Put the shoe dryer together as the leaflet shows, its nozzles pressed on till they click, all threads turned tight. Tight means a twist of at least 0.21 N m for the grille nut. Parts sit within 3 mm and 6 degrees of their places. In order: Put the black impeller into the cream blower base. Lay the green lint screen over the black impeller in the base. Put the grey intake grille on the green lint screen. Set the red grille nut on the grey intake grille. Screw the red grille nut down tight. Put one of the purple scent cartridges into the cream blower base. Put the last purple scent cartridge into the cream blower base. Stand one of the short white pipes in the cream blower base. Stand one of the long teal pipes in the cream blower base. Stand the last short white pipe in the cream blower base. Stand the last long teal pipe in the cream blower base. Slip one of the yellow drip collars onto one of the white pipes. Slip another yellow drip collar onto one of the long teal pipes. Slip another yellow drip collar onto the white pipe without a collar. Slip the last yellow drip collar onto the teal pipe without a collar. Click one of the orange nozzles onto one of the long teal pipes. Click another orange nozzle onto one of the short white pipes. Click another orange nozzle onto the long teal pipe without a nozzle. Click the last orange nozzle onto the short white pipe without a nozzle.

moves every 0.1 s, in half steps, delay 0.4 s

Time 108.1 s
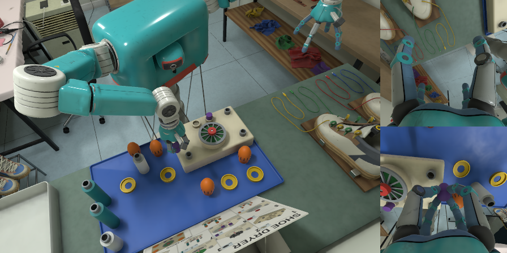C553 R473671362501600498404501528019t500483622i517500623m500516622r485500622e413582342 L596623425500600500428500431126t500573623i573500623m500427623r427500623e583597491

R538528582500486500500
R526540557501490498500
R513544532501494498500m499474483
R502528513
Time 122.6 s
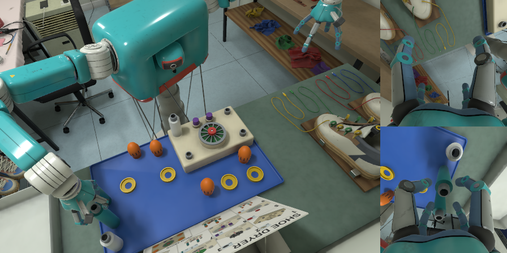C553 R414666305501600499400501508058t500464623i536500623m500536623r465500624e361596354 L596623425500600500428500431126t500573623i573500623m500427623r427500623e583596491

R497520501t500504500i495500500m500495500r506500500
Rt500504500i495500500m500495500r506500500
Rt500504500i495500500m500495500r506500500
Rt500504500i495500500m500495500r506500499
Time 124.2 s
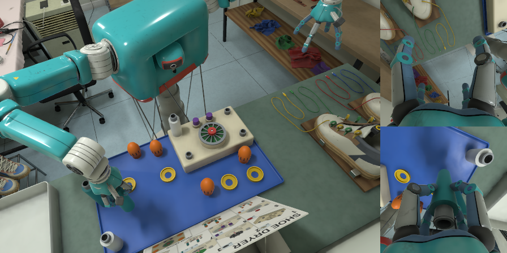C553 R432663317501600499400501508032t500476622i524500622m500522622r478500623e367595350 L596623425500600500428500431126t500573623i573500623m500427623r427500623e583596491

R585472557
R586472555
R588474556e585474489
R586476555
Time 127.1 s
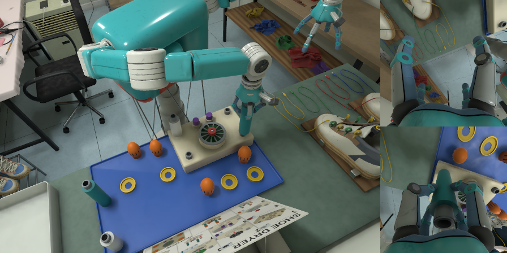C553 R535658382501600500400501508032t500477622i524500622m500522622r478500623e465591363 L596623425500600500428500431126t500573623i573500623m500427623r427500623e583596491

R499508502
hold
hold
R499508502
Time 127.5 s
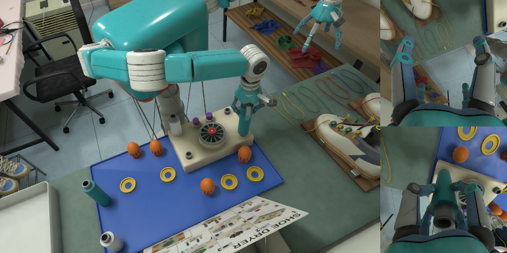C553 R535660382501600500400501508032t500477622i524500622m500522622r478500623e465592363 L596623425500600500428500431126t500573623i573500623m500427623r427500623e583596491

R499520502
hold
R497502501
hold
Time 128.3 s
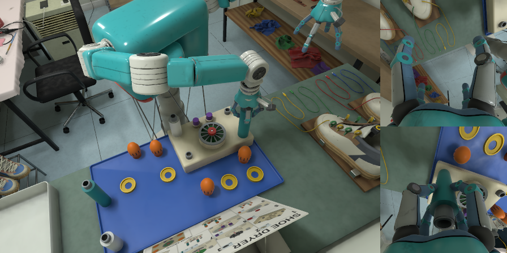C553 R535664382501600500400501508032t500477622i524500622m500522622r478500623e466594363 L596623425500600500428500431126t500573623i573500623m500427623r427500623e583596491

Rt500498500i502500500m500502500r498500500
Rt500497500i502500500m500503500r497500500
R499492502t500497500i503500500m500503500r497500500
R499466502t500488500i512500500m500513500r486500500
R497434501t500490501i511500500
R489410494i508500500
R477402483
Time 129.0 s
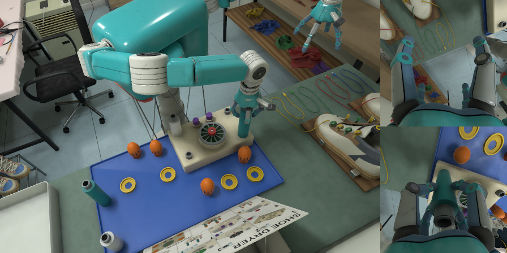C553 R535664382501600500400501508038t500473622i527500623m500525623r475500623e466594363 L596623425500600500428500431126t500573623i573500623m500427623r427500623e583596491

R457414466t500499500
R436438450
R421466440
R415488434e416484453
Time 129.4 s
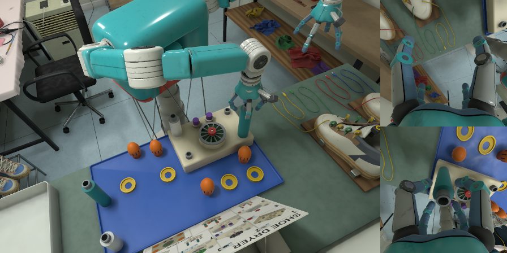C553 R534652382501600500400501508060t500463623i537500623m500537623r463500623e464588363 L596623425500600500428500431126t500573623i573500623m500427623r427500623e583596491

R414506431e415494455
R415514434e416504457
R415522434e416512462
R415526434e418514467
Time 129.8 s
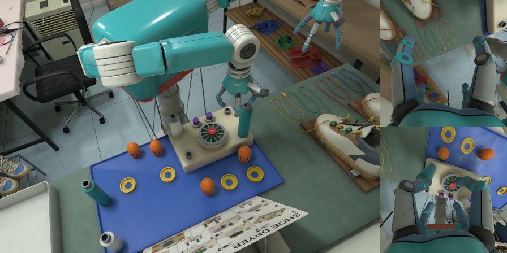C553 R521638372501600500400501508062t500462623i538500623m500538623r462500623e450580355 L596623425500600500428500431126t500573623i573500623m500427623r427500623e583596491

R417526435
R417524435
R417526435
R417526435
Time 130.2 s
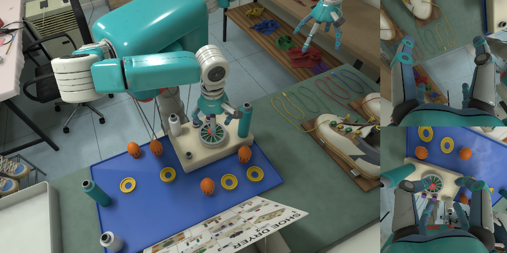C553 R503641356501600499400501508063t500462623i538500623m500538623r462500623e430581346 L596623425500600500428500431126t500573623i573500623m500427623r427500623e583597491

R417524435
R417524435
R417526435e434516505
R417526435e439514508
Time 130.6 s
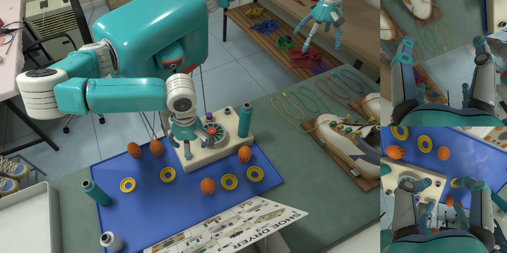C553 R484648341501600499400501508063t500462623i538500623m500538623r462500623e411585341 L596623425500600500428500431126t500573623i573500623m500427623r427500623e583596491

R417524435e443516508
R417524435
R417526435
R417526435
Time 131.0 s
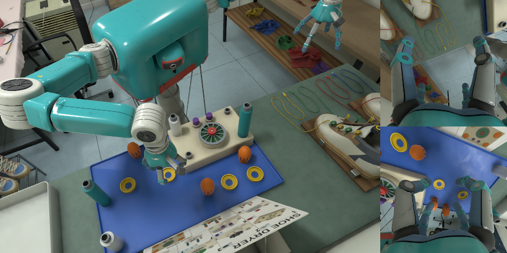C553 R464655324501600499400501508063t500462623i538500623m500538623r462500623e391590341 L596623425500600500428500431126t500573623i573500623m500427623r427500623e583597491

R419526436
R419528436
R419532436
R422534438
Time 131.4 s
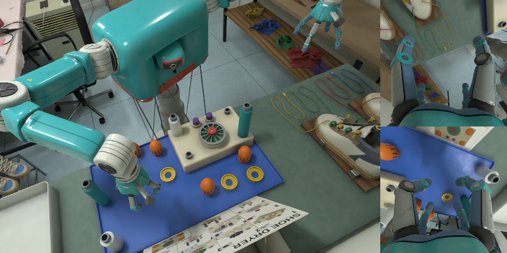C553 R446661309501600499400501508063t500462623i538500623m500538623r462500623e380594343 L596623425500600500428500431126t500573623i573500623m500427623r427500623e583596491

R436538450
R454536464
R475520482499500502500
R493506496
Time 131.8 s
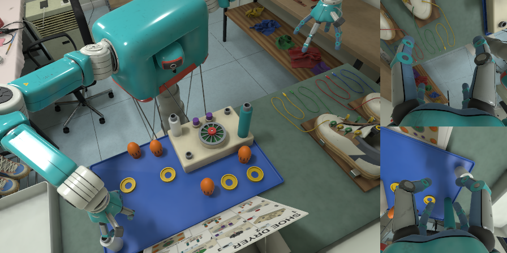C553 R430667296501600499400501508063t500462623i538500623m500538623r462500623e376597344 L596623425500600500428500431126t500573623i573500623m500427623r427500623e583596491

hold
hold
R499496502
hold
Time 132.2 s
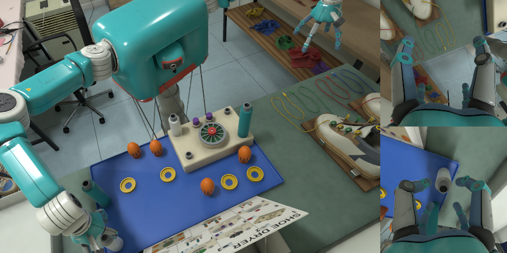C553 R420675288501600499400501508063t500462623i538500623m500538623r462500623e376600343 L596623425500600500428500431126t500573623i573500623m500427623r427500623e583596491

hold
hold
R499496502
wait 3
R502520501501500498500t500505500i495500500m500496501r505500500e513500493
R502544501503500499500e519506490
R502554501t500505500i495500500m500496500r505500500e516518488
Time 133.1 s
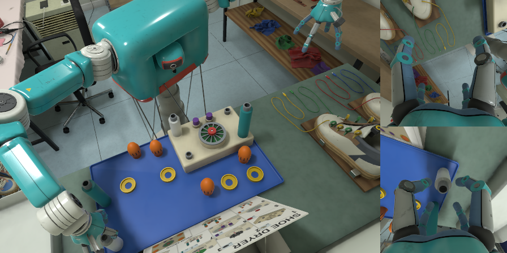C553 R420675288501600499400501508063t500462623i538500623m500538623r462500623e376600343 L596623425500600500428500431126t500573623i573500623m500427623r427500623e583596491

R500556500t500505500i495500500m500495500r505500500
R497546501t500505500i495500500m500494500r505500500
R499534502t500505500i495500500r505500500
R499516502t500505500i495500500m500495500r505500500
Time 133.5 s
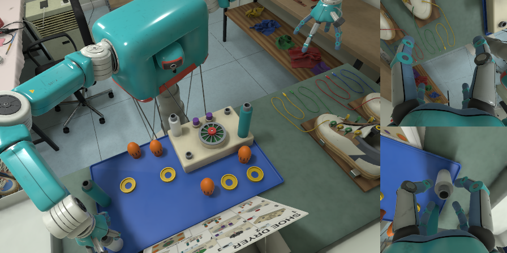C553 R420681288501600500400501508056t500466623i535500623m500535623r465500623e378601342 L596623425500600500428500431126t500573623i573500623m500427623r427500623e583597491

Rt500505500i495500500m500495500r505500500
Rt500505500i495500500m500495500r505500500
Rt500505500i495500500m500495500r505500500
Rt500499500i499500500m500499500r506500500
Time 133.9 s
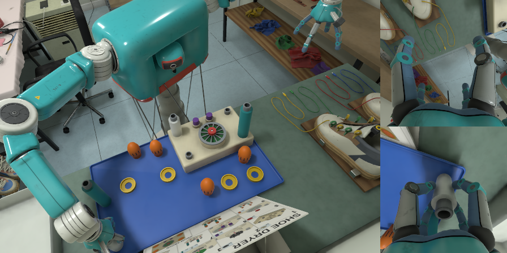C553 R420691288501600500400501508044t500472623i529500623m500530623r470500623e380605340 L596623425500600500428500431126t500573623i573500623m500427623r427500623e583596491

R501494503t500507497i490500496m500489496r510500496
R509472514t500520490i472500485m500472485r526500485
R522448527t500530482i460500472m500460472r538500472
R540440548t500531479i458500467m500458468r540500468
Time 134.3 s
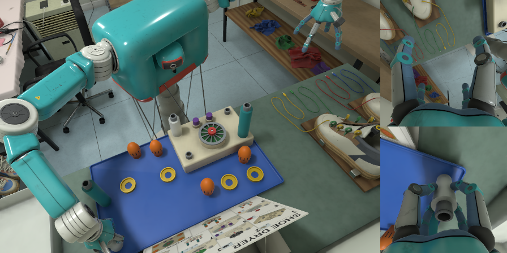C553 R420691288501600500400501508037t500476624i526500624m500527624r475500624e381605340 L596623425500600500428500431126t500573623i573500623m500427623r427500623e583596491

R552444564i459500468m500459469r539500470
R559450572t500530480i459500469
R562458574
R562462574e511480501
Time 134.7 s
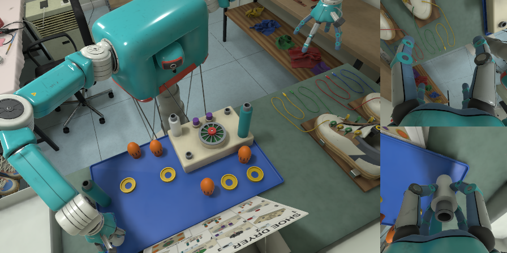C553 R424684292501600500400501508033t500478622i524500622m500524622r478500622e379603341 L596623425500600500428500431126t500573623i573500623m500427623r427500623e583596491

R563464577e519478499
R565468578
R563470577
R565472578
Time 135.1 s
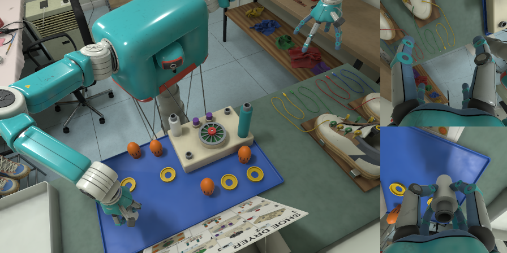C553 R437674308501600500400501508032t500478622i524500622m500524622r478500622e377598343 L596623425500600500428500431126t500573623i573500623m500427623r427500623e583596491

R565472578
R563472577
R565474578e559482491
R565476578e565476494
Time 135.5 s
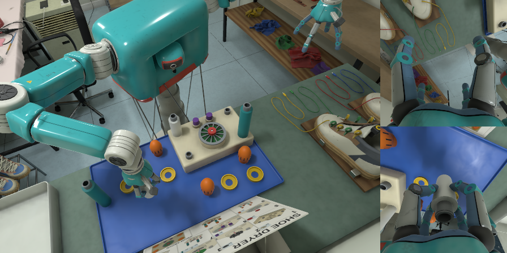C553 R453667327501600500400501508032t500478622i524500622m500524622r478500622e384593342 L596623425500600500428500431126t500573623i573500623m500427623r427500623e583596491

R564476580e570476497
R564476580
R565476578
R565478578
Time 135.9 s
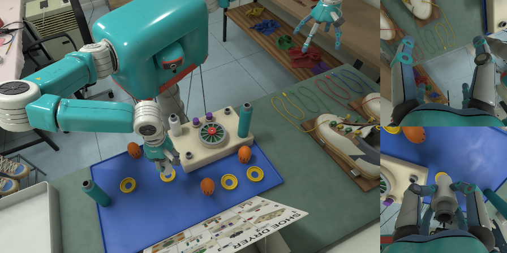C553 R466663342500600500400500508032t500478622i524500622m500524622r478500622e393591340 L596623425500600500428500431126t500573623i573500623m500427623r427500623e583596491

R565478578
R567480579e587478524
R566484581
R564486580
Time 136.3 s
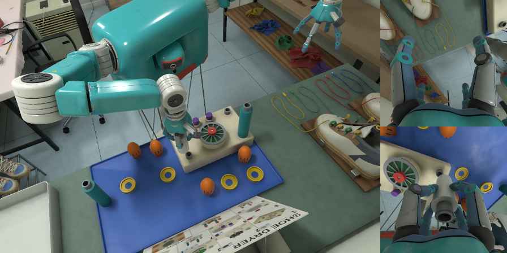C553 R480658360500600500400500508032t500478622i524500622m500524622r478500622e410586340 L596623425500600500428500431126t500573623i573500623m500427623r427500623e583596491

R565488578
R567492579
R566498581
R564506580
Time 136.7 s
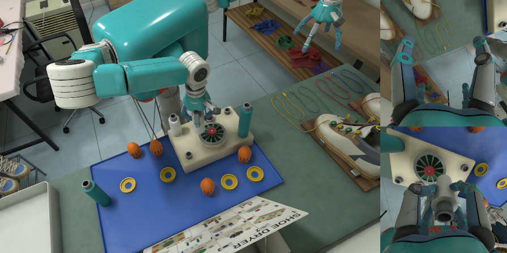C553 R495655377500600500400500508032t500478622i524500622m500524622r478500622e429582345 L596623425500600500428500431126t500573623i573500623m500427623r427500623e583597491

R563516577e580508559
R558534570m501459470
R548550562499500497500m501459470
R532556542m501459470
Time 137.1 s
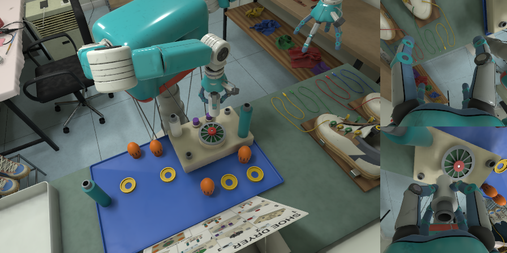C553 R512655397500600501400500508032t500478622i524500622m500524622r478500622e453582357 L596623425500600500428500431126t500573623i573500623m500427623r427500623e583597491

R516550520m501459470
R505530507m501459470
R501510503m501459470
R497500501m501459470
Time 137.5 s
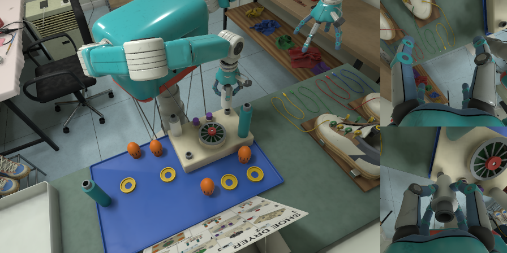C553 R522663410501600500400501508032t500478622i524500622m500524622r478500622e465586366 L596623425500600500428500431126t500573623i573500623m500427623r427500623e583597491

Rm502459470
R497498501m502459470
Rm502459470
Rm502459470
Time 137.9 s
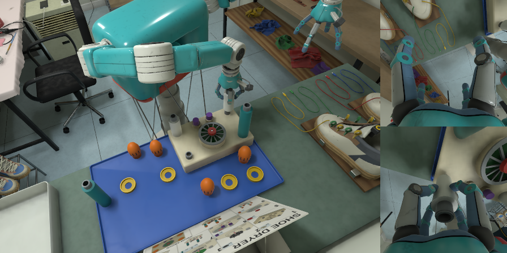C553 R523670411501600500400501508032t500478622i524500622m500524622r478500622e469590368 L596623425500600500428500431126t500573623i573500623m500427623r427500623e583597491

Rm502459470
Rm502459470
R497498501m502459470
Rm502459470r539500471
Rm502459470
Rm502459470
Rm502459470
R499500502m502459470
R497504501m502459470
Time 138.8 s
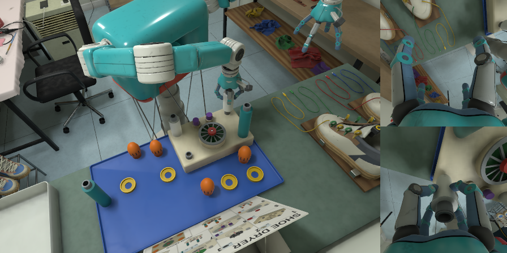C553 R523670411501600500400501508032t500478622i524500622m500524622r478500622e469590368 L596623425500600500428500431126t500573623i573500623m500427623r427500623e583597491

R496506500m502459470
R497506501m502459470
R499510502m502459470
R499514502m502459470
R499512502m502459470
Rm502459470
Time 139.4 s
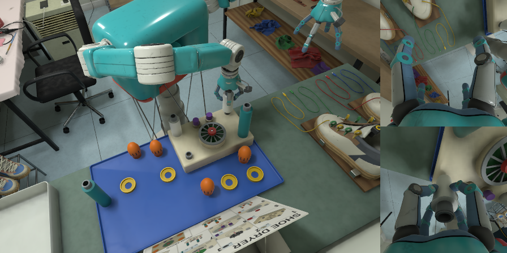C553 R523671411501600500400501508032t500478622i524500622m500524622r478500622e469591368 L596623425500600500428500431126t500573623i573500623m500427623r427500623e583597491

Rm502459470
Rm502459470
Rm502459470
Rm502459470
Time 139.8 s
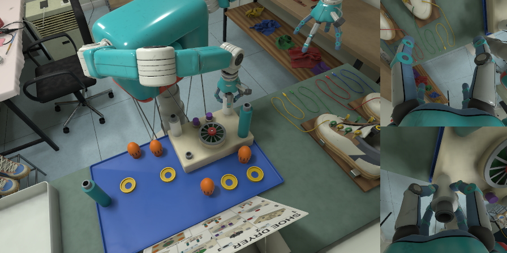C553 R523674411501600500400501508032t500478622i524500622m500524622r478500622e470593368 L596623425500600500428500431126t500573623i573500623m500427623r427500623e583597491

R497504501m503459470
R497514501m503459470
R499518502m503459470
Ri459500468m503459469
R499502502m503459469
